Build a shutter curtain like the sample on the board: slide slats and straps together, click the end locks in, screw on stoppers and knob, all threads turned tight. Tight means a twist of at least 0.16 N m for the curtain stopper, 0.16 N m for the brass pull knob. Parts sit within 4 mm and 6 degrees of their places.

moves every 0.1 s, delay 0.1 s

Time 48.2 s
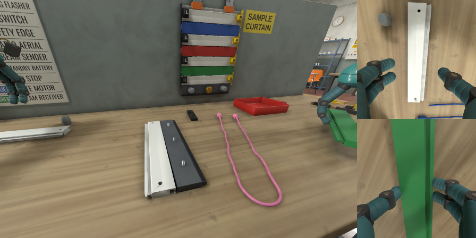C524 R608539326501600500415500552042t500471645i512530646m488530646e627473255 L387527326501600500523500403064t500541645i512460646m488460647e373467253 E500524

R468496491500453500500
R468496490499452500500
R468497490499452500500
R468497491500452501500
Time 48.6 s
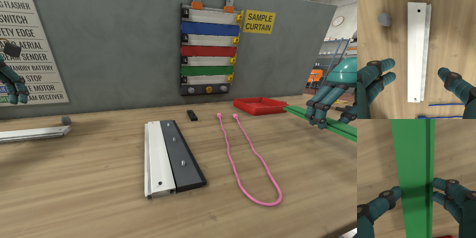C524 R594538322501600500402501482042t500471645i512530646m488530646e626473256 L387527326501600500523500403064t500541645i512460646m488460647e373467253 E500524

R468497490500452501500
R468496490500452500500e495498507
R468496490500452500500e494498509
R468496491499452500500e493500510
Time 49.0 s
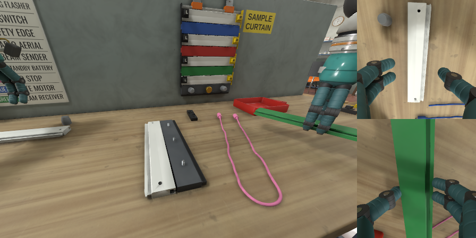C524 R578536317500600500447500415042t500471645i512530646m488530646e624472259 L387527326501600500523500403064t500541645i512460646m488460647e373467253 E500524

R468497490499452500500
R468496490500453501500
R468497490500453500500
R468496491500452500500
